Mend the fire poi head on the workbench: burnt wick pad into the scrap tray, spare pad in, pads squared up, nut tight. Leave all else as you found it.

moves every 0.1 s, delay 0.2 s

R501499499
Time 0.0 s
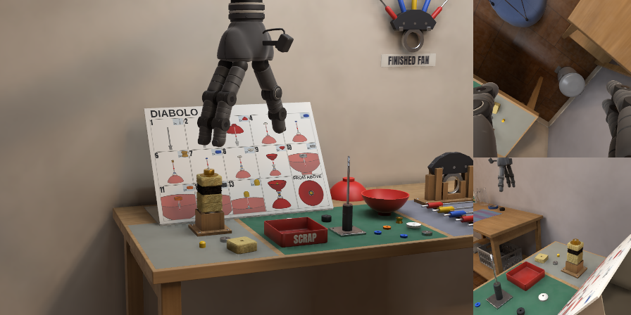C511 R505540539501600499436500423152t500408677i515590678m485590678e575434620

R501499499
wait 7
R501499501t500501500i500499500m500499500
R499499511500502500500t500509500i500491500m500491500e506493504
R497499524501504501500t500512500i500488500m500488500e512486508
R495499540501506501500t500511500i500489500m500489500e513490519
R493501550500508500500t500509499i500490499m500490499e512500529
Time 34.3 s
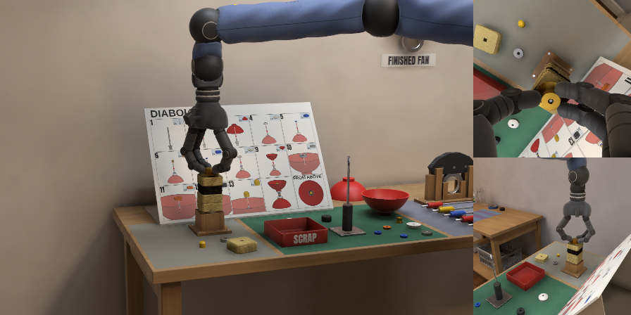C511 R483586674500600500423500564019t500474659i515512661m485518660e590488677

R500498499500465500500i500498498
R501498498501453500500t500505498i500497498m500495498
R501498499500450500500i500496498m500494497e497489494
R501498499500449500500t500506497m500493497
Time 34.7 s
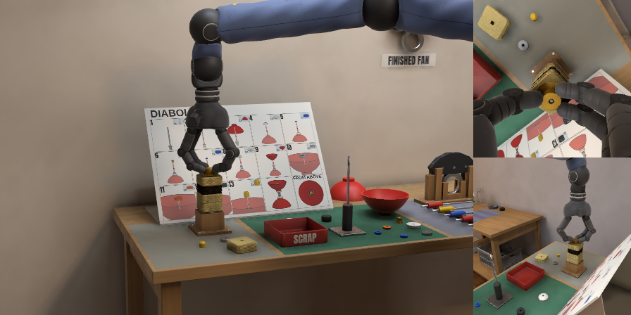C511 R483586674500600500407500536016t500477658i515513660m485518660e590485676

R500498499500448500500t500507497i500495498m500492497
R500498499500449499500e496487491
R500498499500448499500
R501498499500447500500
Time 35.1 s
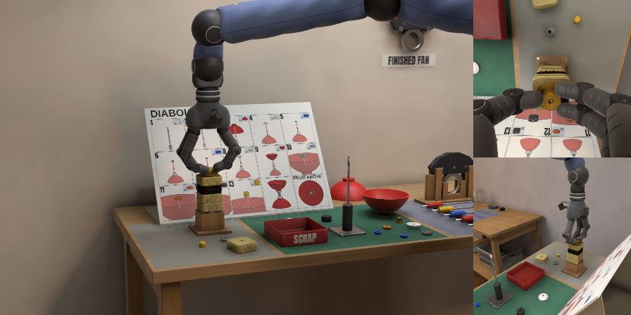C511 R483586674499600500408499462016t500477658i515513659m485517660e590479675

R501499499500447500500e496487491
R501499499501447500500
R500499498501446500500
R500499499500445499500e493484485
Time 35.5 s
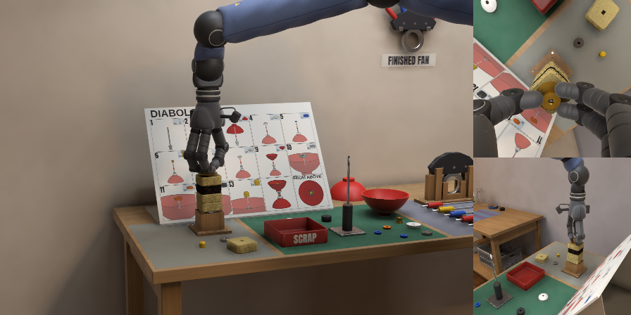C511 R483586674500600499461499408016t500477658i515513660m485517661e590471672

R500499500500444499500
R499499498501444500500
R500499499501444500500
R500499499501445500500e494483482
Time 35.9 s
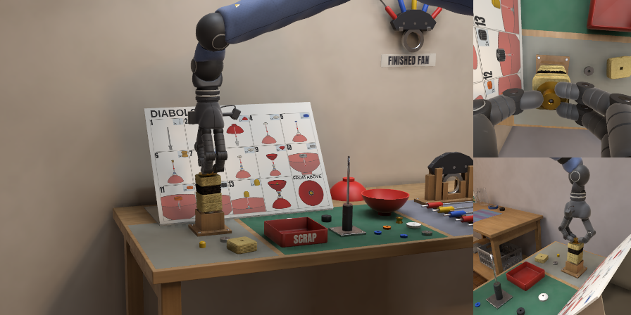C511 R483586674500600499541499409016t500477658i515513660m485517660e588463667

R500499499500445500500
R500499498500445500500
R500498498501447501500
R500498499501449501500
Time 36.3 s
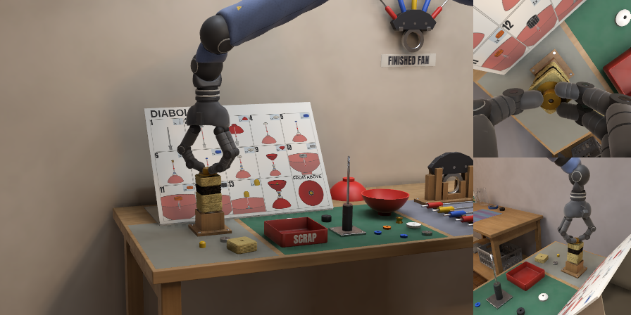C511 R483586674501600499595499468016t500477658i515513660m485517660e586454660

R500498498500451500500e496497492
R500497498500452500500e498504500
R500497499500452500500e499505502
R501498499500451500500i500496498m500492495e498505501
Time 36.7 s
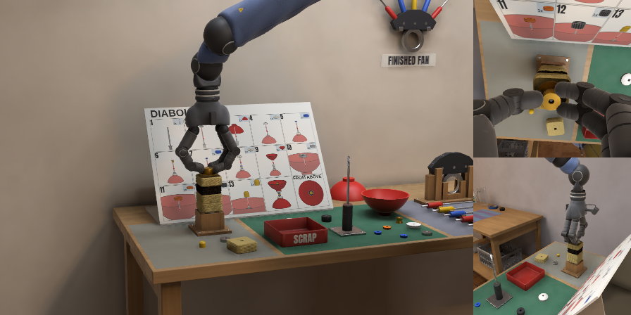C511 R483586674500600500591500541015t500477658i515513660m485517661e585449654

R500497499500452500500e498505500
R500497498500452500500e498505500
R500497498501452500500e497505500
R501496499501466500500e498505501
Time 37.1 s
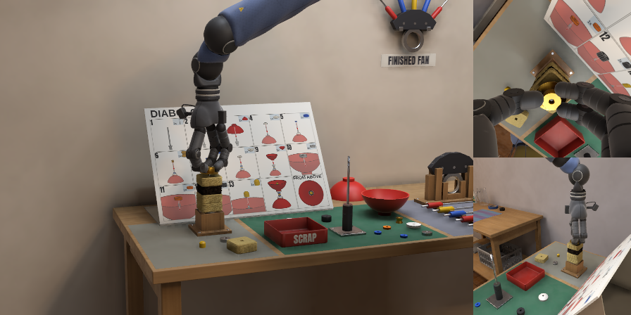C511 R483585674500600499541500591015t500477658i515513660m485517661e585448654

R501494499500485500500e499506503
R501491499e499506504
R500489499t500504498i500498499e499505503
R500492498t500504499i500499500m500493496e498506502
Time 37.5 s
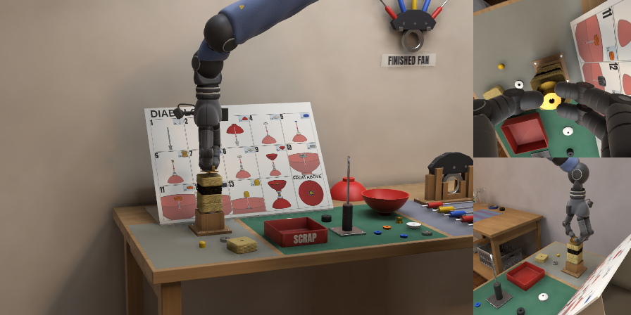C511 R483584674500600500502500600015t500477658i515512660m485517660e586448655

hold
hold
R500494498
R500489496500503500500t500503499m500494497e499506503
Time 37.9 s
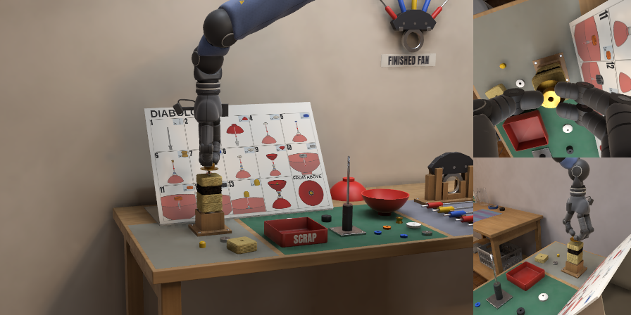C511 R483582674500600500503500600015t500477658i515512660m485517660e587448656

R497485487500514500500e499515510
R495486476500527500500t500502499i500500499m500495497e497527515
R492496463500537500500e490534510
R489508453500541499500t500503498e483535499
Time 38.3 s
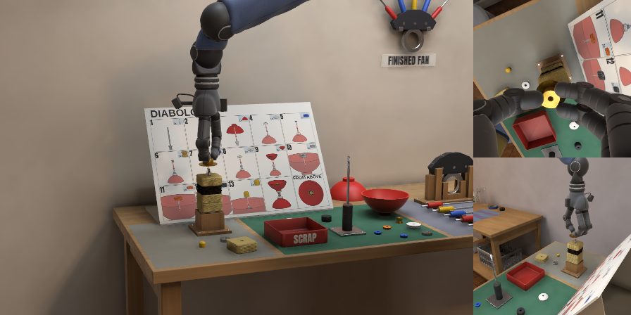C511 R482577670499600500517501599015t500477659i515512660m485516660e588449659

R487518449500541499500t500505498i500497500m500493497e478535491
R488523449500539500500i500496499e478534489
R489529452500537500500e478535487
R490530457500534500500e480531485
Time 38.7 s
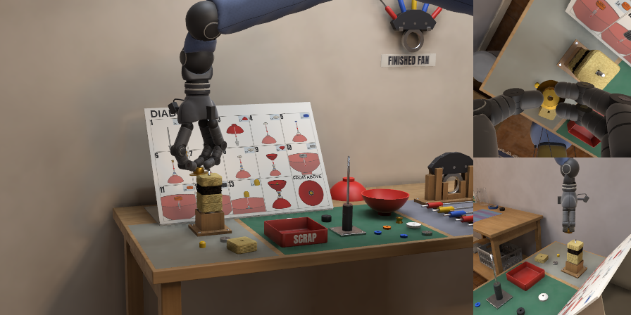C511 R477582652500600500569500572014t500477659i515512660m485516660e584462661

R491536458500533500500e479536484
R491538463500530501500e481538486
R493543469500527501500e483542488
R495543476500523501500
